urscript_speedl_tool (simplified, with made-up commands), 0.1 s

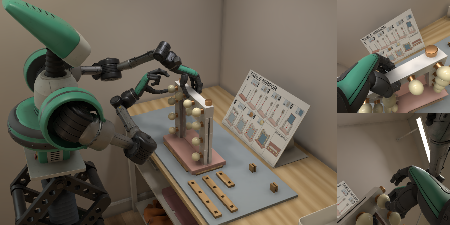R -30 712 1528, 99 12 8, 9 -93 35, 50, tips 12 12 124, 24 77 125, 7 77 126, -10 40 66, -21 39 59. L 78 725 1436, 8 98 -17, -91 0 -42, 30, tips 16 -30 123, 21 -75 126, 4 -75 128, -12 -76 122, -27 -75 109. Base. Camera 1026, -1 49 87, 100 2 0

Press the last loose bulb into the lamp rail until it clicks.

right: speedl(in_tool([0.016, 0.017, 0.029, 0.00, 0.00, 0.00]), a=5)
right: rq_move(135)
right: set_thumb([0.000, 0.000, 0.000])
right: set_index([0.000, 0.000, 0.000])
right: set_middle([0.000, 0.000, 0.000])
right: set_ring([0.000, 0.000, 0.000])
right: set_little([0.000, 0.000, 0.000])
left: speedl(in_tool([-0.002, 0.020, 0.005, 0.00, 0.00, 0.00]), a=5)
left: rq_move(214)
left: set_thumb([0.000, 0.000, 0.000])
left: set_index([0.000, 0.000, 0.000])
left: set_middle([0.000, 0.000, 0.000])
left: set_ring([0.000, 0.000, 0.000])
left: set_little([-0.002, -0.017, 0.000])
set_base([0.000, 0.000, 0.00])
